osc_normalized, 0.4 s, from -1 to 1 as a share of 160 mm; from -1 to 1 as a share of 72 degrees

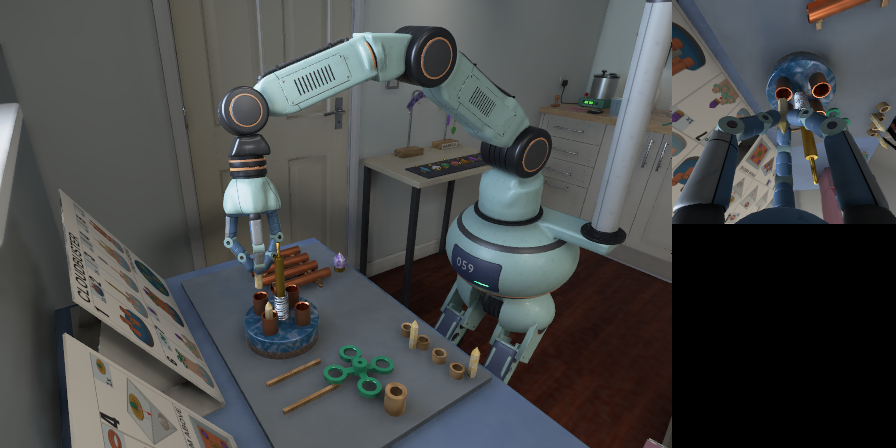R 639 -45 146, 8 23 -97, -65 75 13, 9, tips 0 -13 146, 11 6 146, -10 6 146. Base. Camera 896 515 509, -54 -72 -43, -80 60 1

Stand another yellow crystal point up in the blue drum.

[0.002, 0.002, -0.011, 0.000, 0.000, 0.000, 1.00, 0.000, 0.000, 0.000, 0.000, 0.000, 0.000, 0.000, 0.000, 0.000, 0.000, 0.000, 0.000]
